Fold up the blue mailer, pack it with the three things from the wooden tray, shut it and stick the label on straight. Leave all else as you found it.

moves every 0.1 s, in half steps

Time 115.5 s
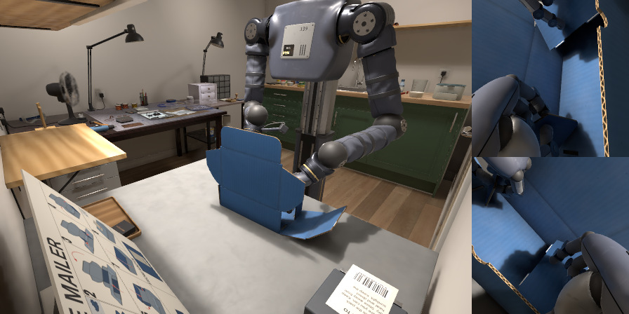C523 R507597423497600505455503411053t515500625i517591627m506544566r490542559l478541553e517559522 L528604385480593470597515481000t515461602i519446609m506454560r490457556l478458550e624555435

R487514495512512501500m500500502r500500502l501499502e488496479 L500532496
R492508497506506501500t501500500i498502499m500500503r500499503l501499502e495498492
Ri498501500m500500503l501499502
Rt500498500i499502500r500500502
Rt500495499i499505499m500500505r500500504l500499504
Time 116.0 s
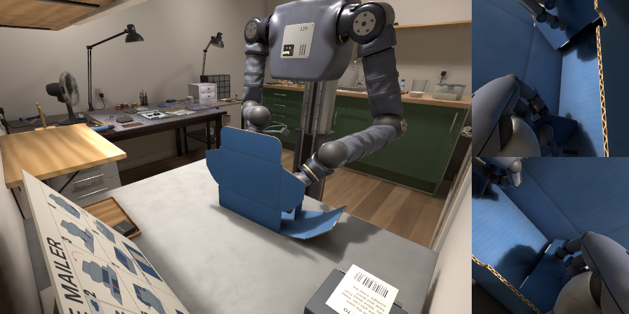C523 R507598424496599510451507413054t515500625i516594626m506544570r490541562l479539556e515558519 L528604385480593470597515481000t515461602i519446609m506454560r490457556l478458550e624554435

R494506497502500498500t499494500i498508499r500499503
R494506499t500493500i498510498r500500502l500500502
R496506500502498500500i498507498r500500501
R498506500502496500500
R496506500502496500500
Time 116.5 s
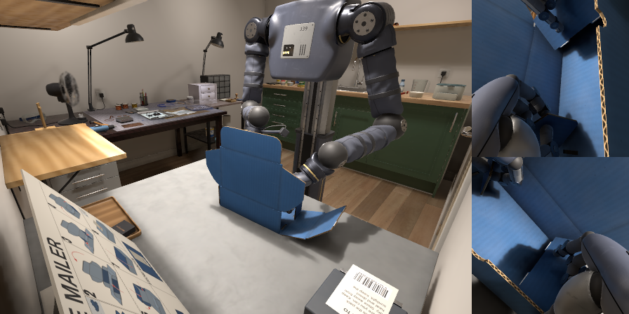C523 R506599425495599511452507412068t515491624i515605624m506544574r490540566l479539559e515558520 L528604385480593470597515481000t515461602i519446609m506454560r490457556l478458550e625554435

R496504500504496500500
R496504502i499499500
R496504500502498500500
R496506502502494500500i498496501
R490506503502482498500i498495501
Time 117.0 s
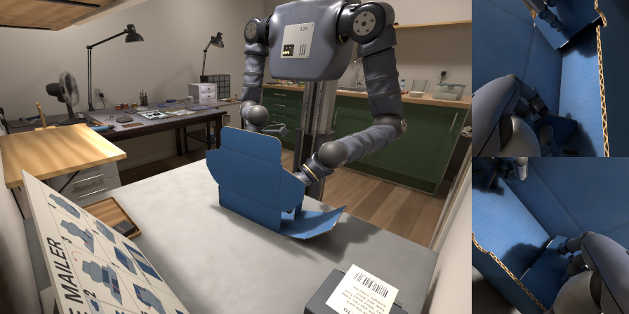C523 R506599426495599511456508410069t515491624i515607623m506544574r490540566l479539559e514558521 L528604385480593470597515481000t515461602i519446609m506454560r490457556l478458550e625554435

R482506502500470498500i499494502
R478506502498464496500i499494502
R478506502498462496500i499494502
R478508502500462496500i500494501
R476510502500462496500i500493501
